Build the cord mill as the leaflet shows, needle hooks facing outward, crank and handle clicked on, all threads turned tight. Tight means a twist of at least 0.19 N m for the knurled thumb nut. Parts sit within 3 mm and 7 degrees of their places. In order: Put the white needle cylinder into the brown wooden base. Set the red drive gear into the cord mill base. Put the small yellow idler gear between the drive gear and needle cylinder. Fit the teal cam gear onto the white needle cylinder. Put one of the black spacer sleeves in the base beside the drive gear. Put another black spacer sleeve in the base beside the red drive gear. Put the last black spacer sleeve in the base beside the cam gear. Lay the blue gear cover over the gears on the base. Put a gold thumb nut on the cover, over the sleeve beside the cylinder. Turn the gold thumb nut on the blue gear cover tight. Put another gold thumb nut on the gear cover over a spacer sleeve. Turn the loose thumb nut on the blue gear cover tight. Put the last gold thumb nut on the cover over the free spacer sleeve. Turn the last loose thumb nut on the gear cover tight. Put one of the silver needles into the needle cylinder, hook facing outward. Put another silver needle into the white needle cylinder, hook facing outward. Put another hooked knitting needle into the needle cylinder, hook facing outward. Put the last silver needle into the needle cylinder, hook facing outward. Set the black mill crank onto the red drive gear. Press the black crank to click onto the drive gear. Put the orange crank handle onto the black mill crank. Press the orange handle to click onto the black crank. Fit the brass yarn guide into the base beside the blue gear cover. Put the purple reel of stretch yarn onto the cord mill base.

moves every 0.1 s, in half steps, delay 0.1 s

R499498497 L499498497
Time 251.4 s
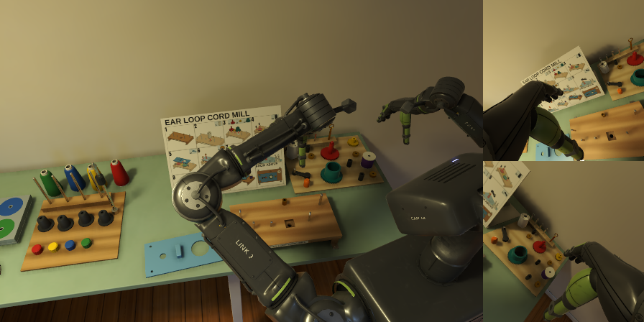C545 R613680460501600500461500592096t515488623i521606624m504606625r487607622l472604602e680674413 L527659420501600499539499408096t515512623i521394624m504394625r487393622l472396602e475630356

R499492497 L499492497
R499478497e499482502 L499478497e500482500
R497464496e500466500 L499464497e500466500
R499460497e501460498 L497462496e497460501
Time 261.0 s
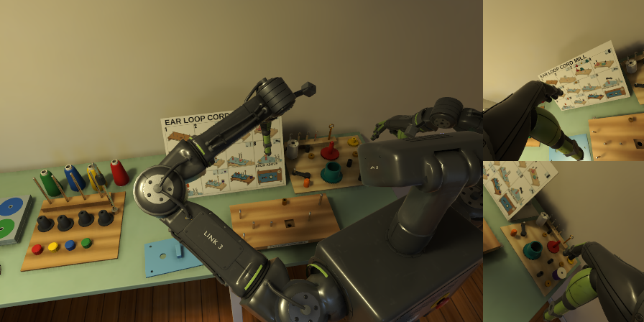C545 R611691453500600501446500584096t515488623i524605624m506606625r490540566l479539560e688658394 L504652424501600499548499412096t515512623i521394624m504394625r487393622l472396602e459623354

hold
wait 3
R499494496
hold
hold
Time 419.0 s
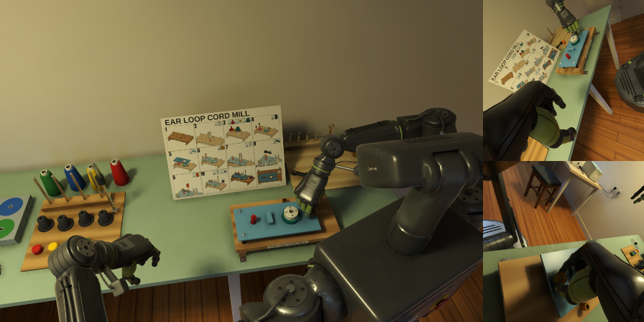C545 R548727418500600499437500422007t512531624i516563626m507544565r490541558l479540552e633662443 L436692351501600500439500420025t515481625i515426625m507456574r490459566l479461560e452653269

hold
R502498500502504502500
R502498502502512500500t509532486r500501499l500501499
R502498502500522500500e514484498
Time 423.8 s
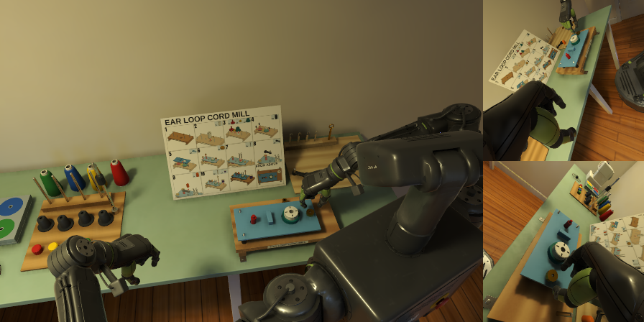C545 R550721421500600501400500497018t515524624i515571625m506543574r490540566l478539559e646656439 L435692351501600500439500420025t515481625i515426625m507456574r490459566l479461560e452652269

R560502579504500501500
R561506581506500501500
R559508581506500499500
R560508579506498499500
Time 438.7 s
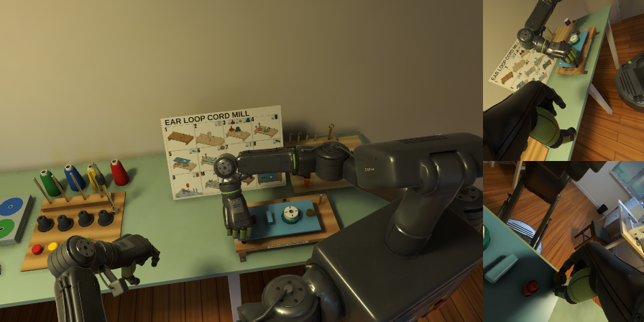C545 R495727399501600499529499404011t515528625i515564626m506544574r490541566l478539560e557671420 L435692351501600500439500420025t515481625i515426625m507456574r490459566l479461560e452653269

Rt501515496i502489496m500500497r500500497l501500498
Rt501517495i501488495
R504498501500510500500t501514496m500500497l501500497
R504498501500534500500i502488496m500500497r500500497l501500497e527502526
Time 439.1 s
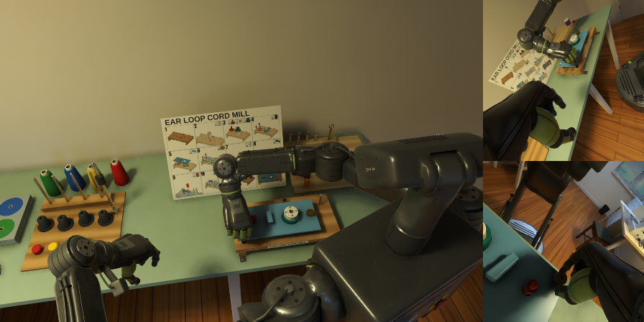C545 R495727399501600500530500405009t515529624i515562625m506544572r490541564l479539558e557671419 L435692351501600500440500420025t515481625i515426625m507456574r490459566l479461560e452653269

R502498500500560500500t502513497m500500497
R504498501502582502500m500500497r500500497l500500498
R504498501502596502500t503515496i502487496m500500497r500500497l500500498e584500562
R504498501500602502500t503516495i502485495m500500497l500500498
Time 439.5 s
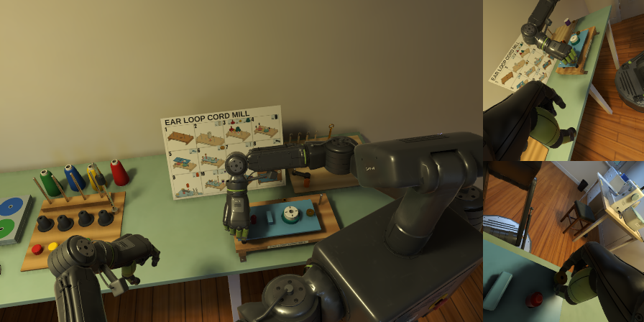C545 R495727399501600501490501401009t514530624i516563625m507544569r490541561l479539555e567673428 L436692351501600500440500420025t515481625i515426625m507456574r490459566l479461560e452652269

R504498501498598502500t504518495i503483494m500500497r500501497l500501498
R502498498498586502500m500500497l500501498
R502498498500576500500m500500497
R504498499500572500500m500501498r499501499l500501499e524478514
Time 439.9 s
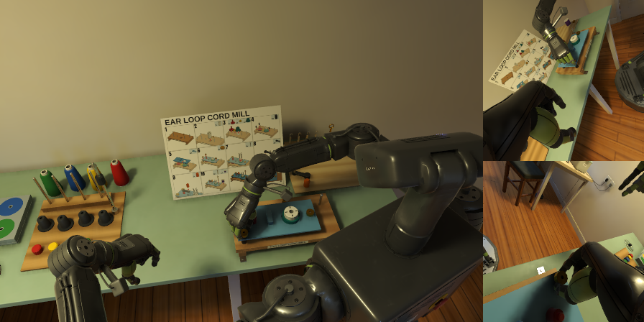C545 R495727399501600500428500431008t514530624i516563625m507544565r491541557l479540553e582669438 L436692351501600500440500420025t515481625i515426625m507456574r490459566l479461560e452653269

R504498499500572500500e515500506
R505498497500572500500
R505498497500578500500r500501499l500501499
R503498496502584500500
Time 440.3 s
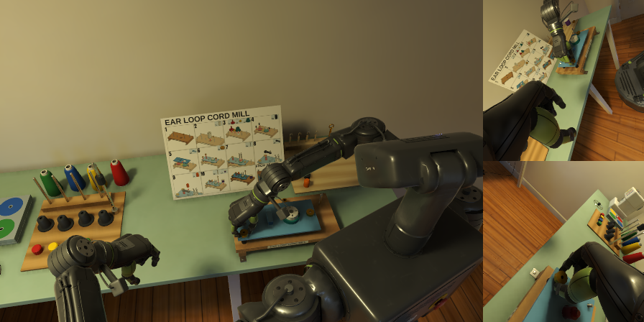C545 R495727399501600500403501477008t514531624i517563625m507545563r490542557l478541552e586667440 L435692351501600500440500420025t515481625i515426625m507456574r490459566l479461560e452653269

R502498498502590500500
R502498498502598500500t505516495
R502498498502602500500
R503498496502604500500
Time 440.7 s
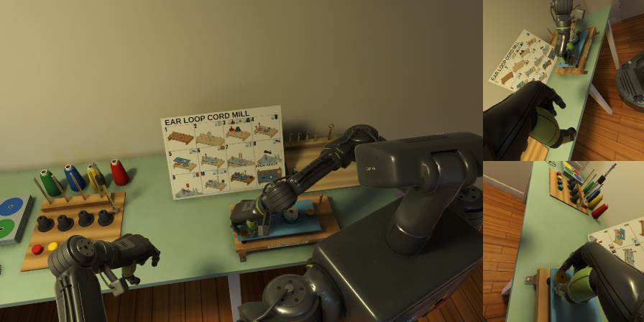C545 R495727400501600499409501542008t515531624i517564625m507545563r490543556l478542551e580672436 L436692351501600500440500420025t515481625i515426625m507456574r490459566l479461560e452653269

R503498496502598500500e427528443
R503498496502582500500
R502498498502558498500
R502498498500530498500
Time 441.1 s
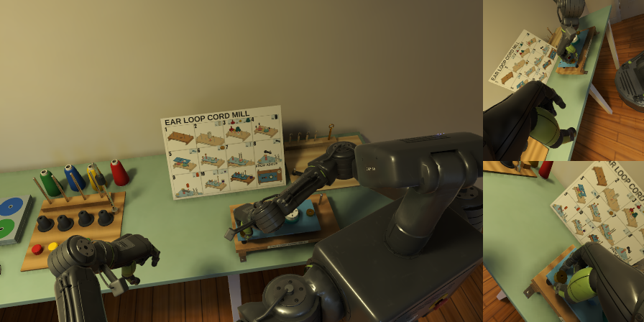C545 R495727400499600500457500590008t515531624i517564625m507545563r490543556l478542551e566678426 L435692351501600500440500420025t515481625i515426625m507456574r490459566l479461560e452653269

hold
hold
hold
Rt502510497i500489497
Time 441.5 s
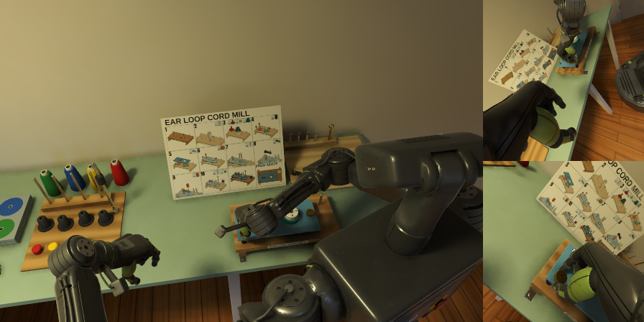C545 R495727400500600500469500595008t516531624i517564625m507545563r490543556l478542551e564680423 L436692351501600500439500420025t515481625i515426625m507456574r490459566l479461560e452653269

Rt500502500i500498500
R502496498t500498500i500502500
Rt500496500i501503500
Rt500493500i501505500m500499502r500499501l500499501
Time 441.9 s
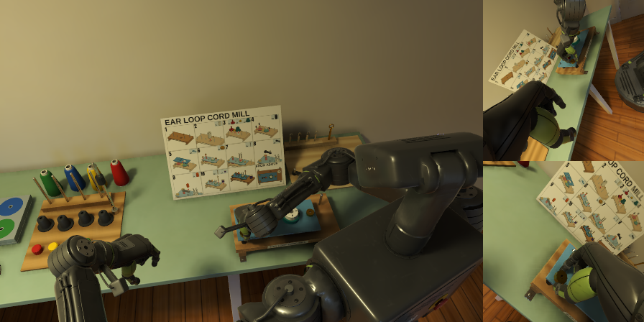C545 R495727399500600500469500595010t515530625i516565626m507545563r490543556l478542551e564680423 L435692351501600500439500420025t515481625i515426625m507456574r490459566l479461560e452653269

Ri500505500m500499505r500497503
Rt500497500i499503500m500498507r500498506l501498505
R502498500i499500500m500499507l501499504
Rm500500506r500500503
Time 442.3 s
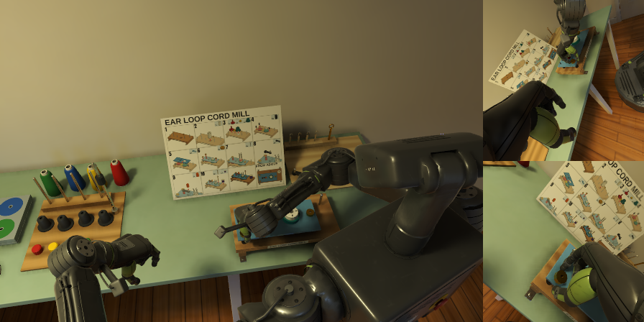C545 R495727399500600500469500595019t515524625i516571626m507544567r490540559l478540553e564680423 L435692351501600500440500420025t515481625i515426625m507456574r490459566l479461560e452653269

Rr500500502l501499503
R502494498500490500500r500500502
R502490498500466500500m500500501r500500502l500499503e515480520
R502488500500440502500r500500502l500500502e537472539
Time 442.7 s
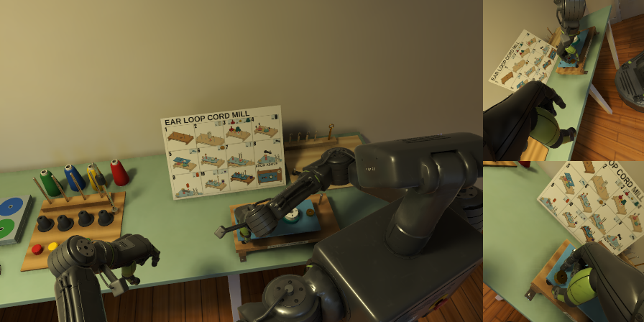C545 R495726399500600500467500594018t515524625i516570626m507544573r490540563l479539557e564679423 L435692351501600500440500420025t515481625i515426625m507456574r490459566l479461560e452653269

R502486500500418502500r500500502e552470548
R504486501500404500500r500500502e565470552
R504490501500396500500l500500501e568472546
R502496500500398502500e563478537
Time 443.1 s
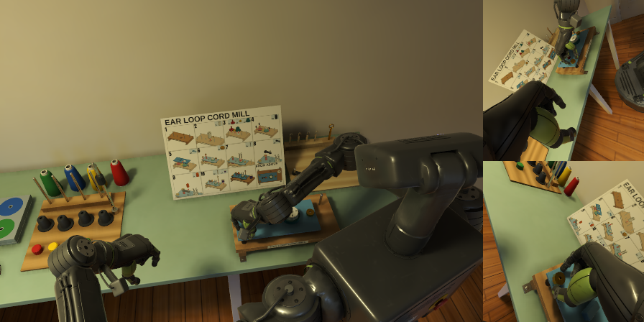C545 R495724399501600500421501562018t515524625i516570626m507543574r490540565l479539559e575673433 L436692351501600500439500420025t515481625i515426625m507456574r490459566l479461560e452653269

R502498498500406502500
R502498498498412500500e528462518
R500496500498418500500
R500496502500426502500
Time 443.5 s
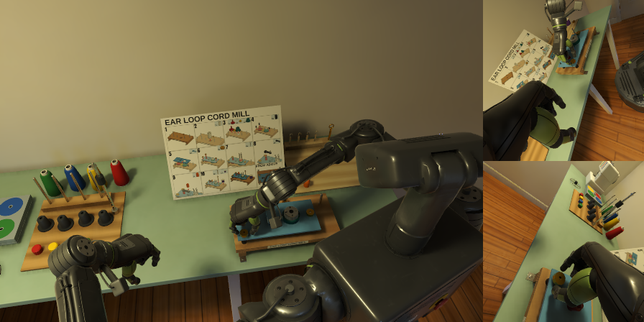C545 R496724399501600500400501495018t515524625i516570626m507543574r490540566l478539560e585667439 L436692351501600500439500420025t515481625i515426625m507456574r490459566l479461560e452653269

R500496500500428502500
R502498500498426502500
R502498498498424500500e472524484
R502498498500418500500
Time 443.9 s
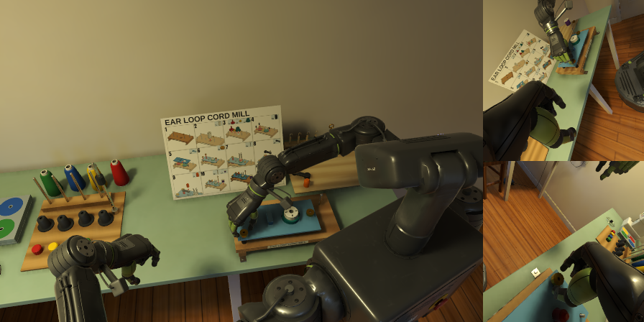C545 R495724399501600500417501444018t515524625i516570626m507543574r490540566l478539560e584667439 L436692351501600500440500420025t515481625i515426625m507456574r490459566l479461560e452653269

R502498498502408502500
R502502498500400500500e422514453
R502504498500396500500
R502508498500402502500t500506500i500493500
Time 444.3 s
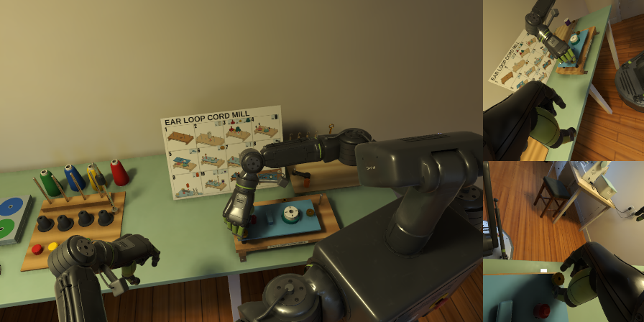C545 R495724400501600500469500405018t515524625i516570626m507543574r490540566l478539560e572671432 L436692351501600499440500420025t515481625i515426625m507456574r490459566l479461560e452652269

R502510498500418500500
R504508501502440500500i500493500
R504504501502470500500t499500500i500493500
Rt500502499i500496499e487490490
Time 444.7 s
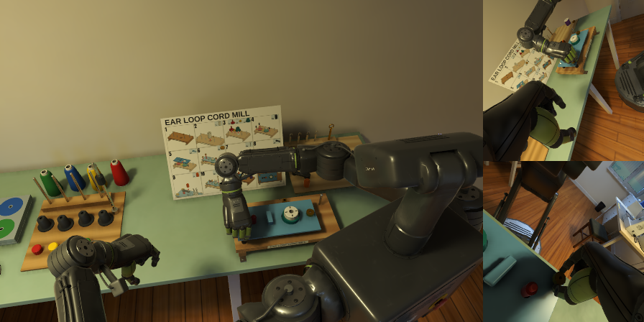C545 R495726399500600499529499404011t515528625i516564626m507543574r490540566l478539560e557671420 L435692351501600500440500420025t515481625i515426625m507456574r490459566l479461560e452653269

Rt500509498i501490497m500500499r500500499l500501499
Rt501517495i502485494m500500497r500500497l501500497
Rt502519494i503482493
R502498500500510500500m500500497r500500497l501501497
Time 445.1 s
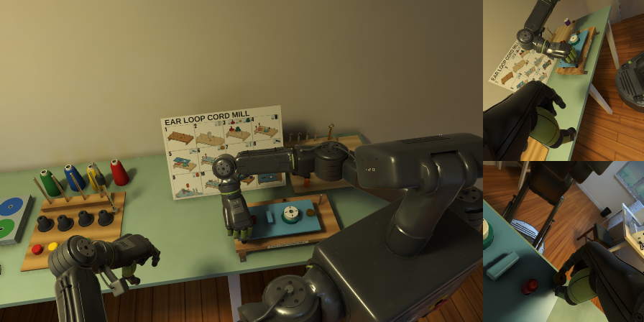C545 R495727399501600500533500405009t515529624i515562626m507543573r490540565l479539559e556670419 L436692351501600500439500420025t515481625i515426625m507456574r490459566l479461560e452653269

R502498500500532500500t502517495m500500497r500500497l501501497
R504498501502560500500t502516495m500500497
R504498501502584502500m500500497r500500497l500500498
R504498501500598502500e586506563
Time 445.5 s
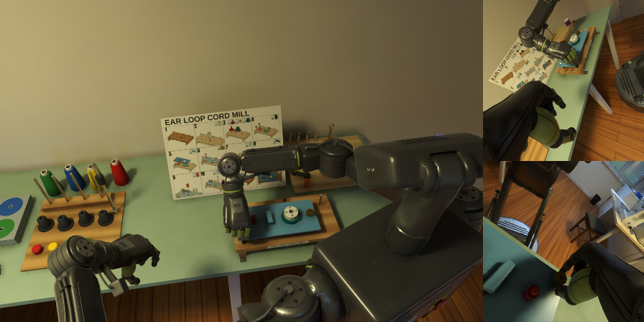C545 R495727399501600500510500400008t515530624i515562626m507544569r490540561l479540555e562671424 L435692351501600500439500420025t515481625i515426625m507456574r490459566l479461560e452653269

R504498501500604500500m500500497r500501497l500500498
R504498501500600500500e569478544
R502496500500588502500m500500497r500501498l500501498e550458533
R504496501500578502500
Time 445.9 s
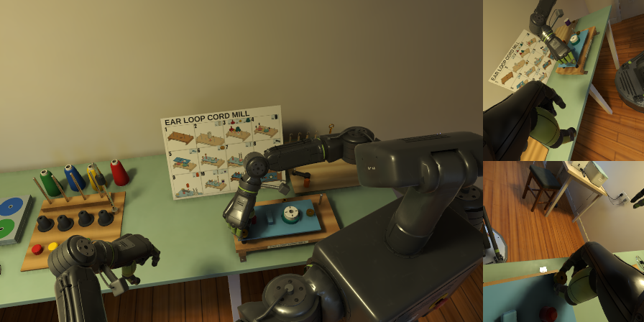C545 R495727399501600501441501419008t514530624i515562626m507544566r490541558l479540553e579670436 L436692351501600500440500420025t515481625i515426625m507456574r490459566l479461560e452653269

R504498499500574502500m500501498r499501498e522474513
R504498499500572502500e519510507
R504498499500570500500r499501499l500501499
R504498499500574500500
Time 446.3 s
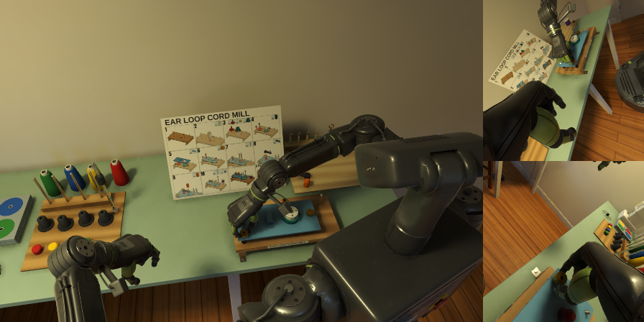C545 R495727399501600500407501463009t514530624i515562626m507545563r490542556l478541552e585665440 L435692351501600500440500420025t515481625i515426625m507456574r490459566l479461560e452653269

R504498499500580500500
R505496497500588500500
R505498497500596500500
R505498497502600500500
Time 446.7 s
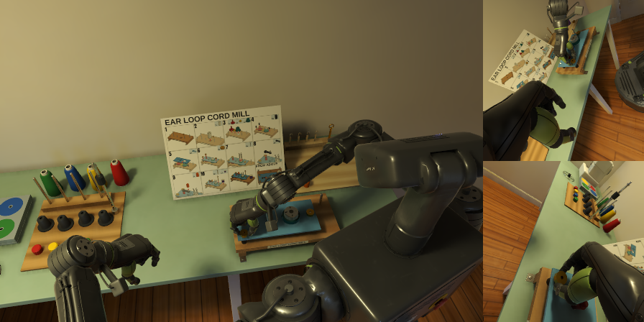C545 R495727400501600499402501521009t514530624i515563626m507545563r490542556l478542551e583669438 L435692351501600500440500420025t515481625i515426625m507456574r490459566l479461560e452653269

R503496496502604500500
R503498496502602500500e423528443
R505498497502586500500
R503496496502564498500
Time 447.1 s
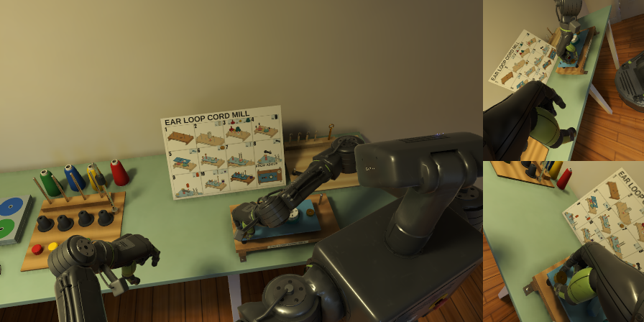C545 R495727400500600499442500582009t514530624i515563626m507545563r490542556l478542551e569676429 L436692351501600500439500420025t515481625i515426625m507456574r490459566l479461560e452653269

R503496496500536498500
hold
hold
Rt502511497i502487496r500501500
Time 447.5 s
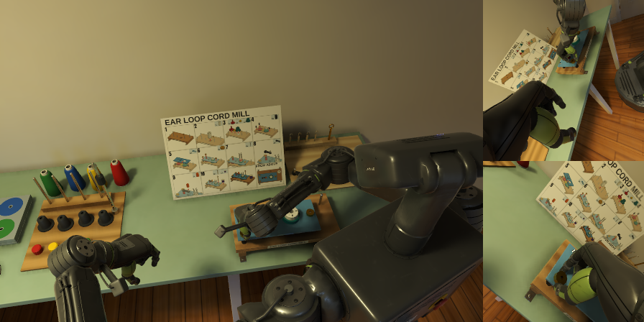C545 R495727400500600500469500595009t515530624i515563626m507545563r490542556l478542551e564679423 L435692351501600500439500420025t515481625i515426625m507456574r490459566l479461560e452653269

Rt500503499i500496499r500501500
Rt500499500i500501500r500499500
Rt500496500i500503500r500499500
Rt500494500i500505500m500500501
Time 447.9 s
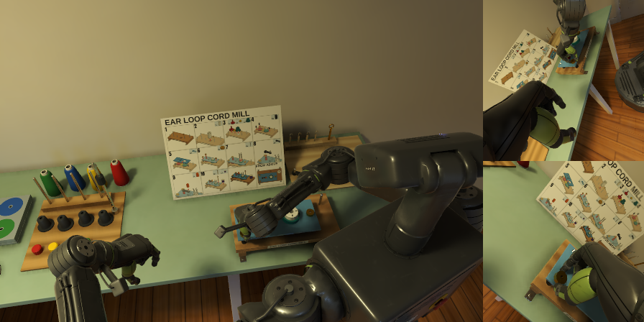C545 R495727399500600500469500595011t514529624i515565626m507545563r490542556l478542551e563679423 L436692351501600500439500420025t515481625i515426625m507456574r490459566l479461560e452653269

Rt500494500i500505499m500499505r500499502l500499501
Rt500497500m499500506r500499506l501498505
Rm499500506l500498504
Ri500500501m499500506l501498504
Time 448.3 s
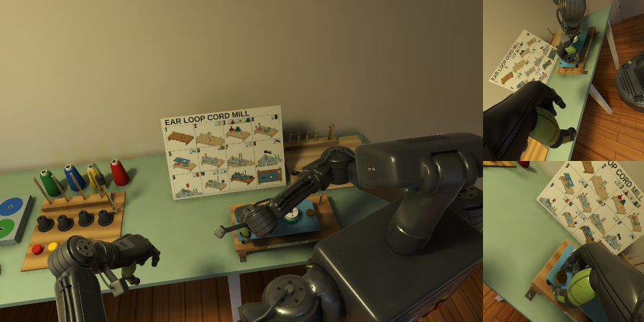C545 R495727399500600500469500595019t514524624i515570625m506544568r490541560l478540554e563679423 L436692351501600500440500420025t515481625i515426625m507456574r490459566l479461560e452653269

Ri500499500m500500502r500500502l501498503
R504496501500494500500m500500502r500500502l501499503
R504492501500472500500m500500502r500500502e514482518
R502488500500448500500r500500502e531474535
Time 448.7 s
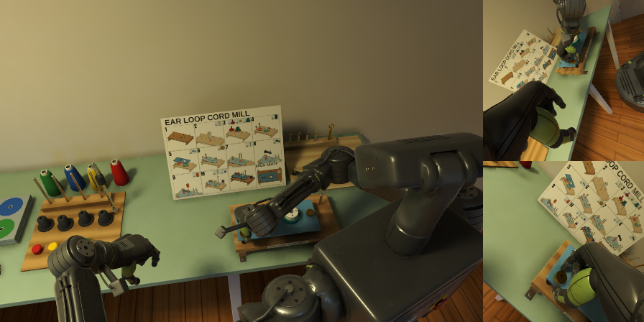C545 R495726399500600500465500594018t514524624i515570625m506544572r490540563l479538558e564679423 L435692351501600500440500420025t515481625i515426625m507456574r490459566l479461560e452653269

R502486500500422500500m500500502r500500502l500501501e550474545
R504486501500406502500r500500502e564474549
R504490501500398502500l500501501e570472548
R502496498500398500500e563474539
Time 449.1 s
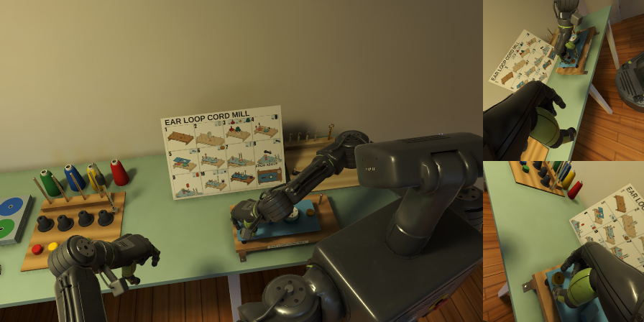C545 R495724399501600500418500558018t514524624i515570625m506544574r490540566l479539559e574673433 L436692351501600500439500420025t515481625i515426625m507456574r490459566l479461560e452653269

R500498498500404500500
R500496500498408502500e530462518
R502496500498416502500
R502496502498426502500
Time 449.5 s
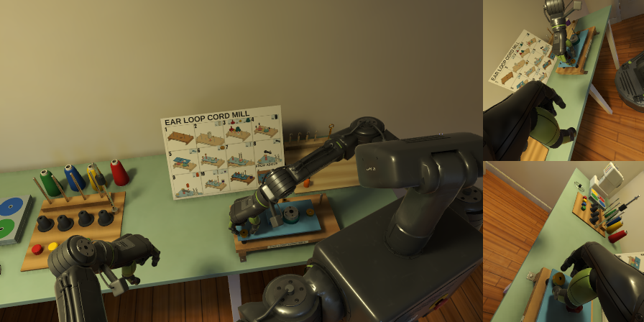C545 R495724399501600500400501490018t514524624i515570625m506544574r490540566l479539559e584666439 L436692351501600500440500420025t515481625i515426625m507456574r490459566l479461560e452653269

R502498500498430502500
R500496500500428502500
R502498498500426500500e474522486
R502498498500422500500
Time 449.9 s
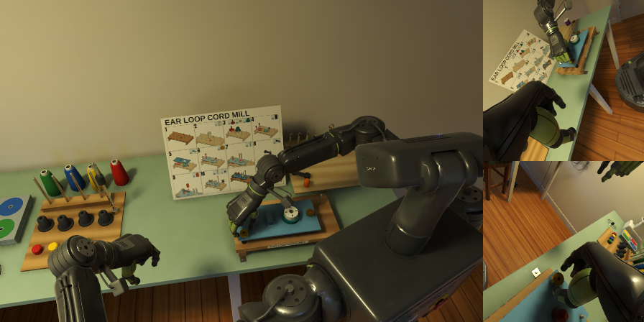C545 R495724399501600500419500441018t514524624i515570625m506544574r490540566l479539559e585666439 L436692351501600500440500420025t515481625i515426625m507456574r490459566l479461560e452653269

R502498498500412500500
R502500498500402500500e429514458
R502504498500398502500
R502508498500400502500t501504500i500496500
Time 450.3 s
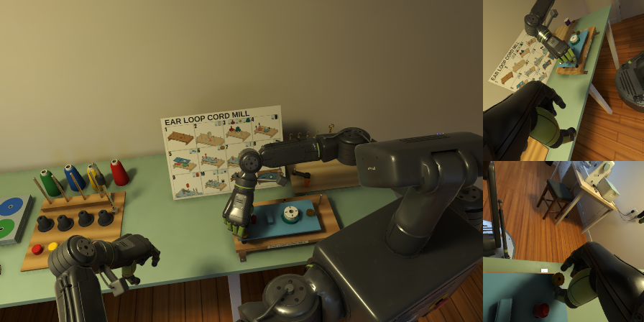C545 R495724400501600500473500404018t514524624i515570625m506544574r490540566l479539559e574670433 L435692351501600499440500420025t515481625i515426625m507456574r490459566l479461560e452653269

R502510498500416500500
R502510498502436500500
R504506501502464500500t500503500i500496500
Rt500498500i500496500
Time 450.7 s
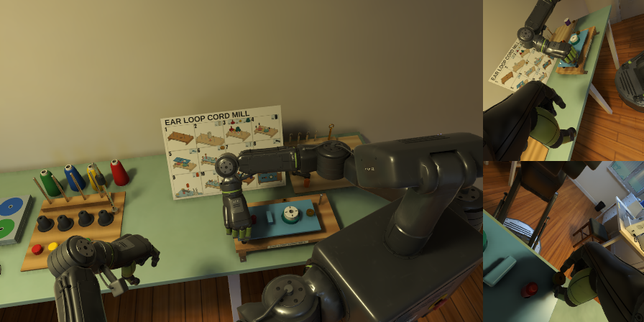C545 R495727399500600499528499404013t515527624i515567625m506544574r490540566l479539559e558671421 L435692351501600500440500420025t515481625i515426625m507456574r490459566l479461560e452653269

Ri500496500
Ri500496500
Rt500503500i500497499
R502498498500506500500t501510498i501491497m500500498r500500498l500500498
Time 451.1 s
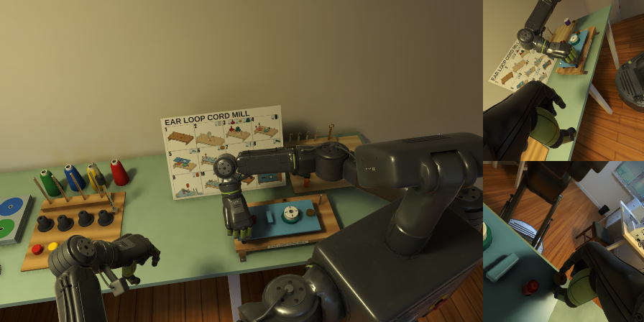C545 R495727399501600500530500405014t515525624i515564626m506544574r490540566l479539559e557671419 L436692351500600500439500420025t515481625i515426625m507456574r490459566l479461560e452653269

R502498500500528500500t501516496i502486495m500500497r500500497l501500497e521498521
R504498501502554500500t501516496i502485495m500500497
R504498503502578500500m500500497r500500497l501501497
R504498503500596502500t502515496m500500497r500500497e582506562
